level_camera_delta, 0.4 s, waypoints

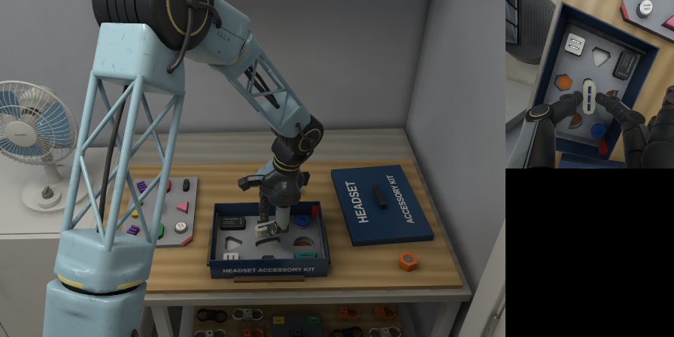R 12 843 843, -22 98 1, -30 -8 95, 19, tips 0 -23 177, 30 126 156, 0 19 179, -30 123 158. Base. Camera 943, -2 63 78, 100 3 0

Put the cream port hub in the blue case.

R502515501501501500485t500508498i500500500m500488496r500503497 B500500500
